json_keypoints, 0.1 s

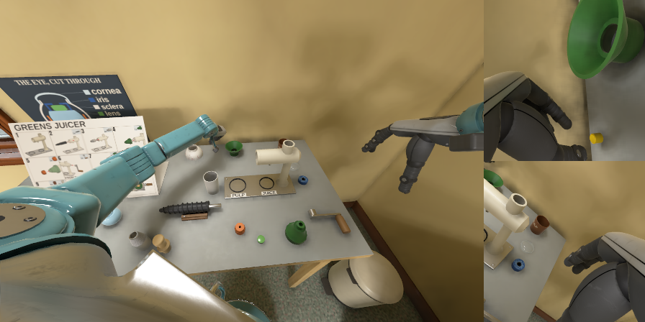R 487 -123 295, 0 0 -100, 87 49 0, 96, tips 15 -12 123, 21 106 124, 4 106 125. L 647 466 45, 12 53 -84, -98 22 0, 14, tips 15 -27 125, 15 -67 125, 6 -44 75. Base. Camera 128 38 545, 63 33 -70, 46 -89 0
{"right": {"points": [486.6, -123.1, 414.6, 435.9, -151.6, 294.6, 537.2, -95.0, 294.5], "thumb": [15.0, -12.0, 123.1], "index": [21.2, 105.7, 124.2], "middle": [4.1, 106.3, 125.3]}, "left": {"points": [632.5, 402.2, 145.9, 630.1, 470.0, 45.5, 663.0, 462.6, 45.3], "thumb": [15.1, -26.6, 124.5], "index": [15.4, -67.0, 125.3], "middle": [6.4, -43.6, 74.7]}, "base": [0.0, 0.0, 0.000]}

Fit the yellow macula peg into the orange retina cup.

{"left": {"points": [631.6, 404.0, 136.9, 629.2, 471.8, 36.5, 662.1, 464.4, 36.3], "thumb": [14.7, -26.8, 124.4], "index": [15.0, -67.7, 125.7]}, "base": [-0.1, -0.2, 0.000]}
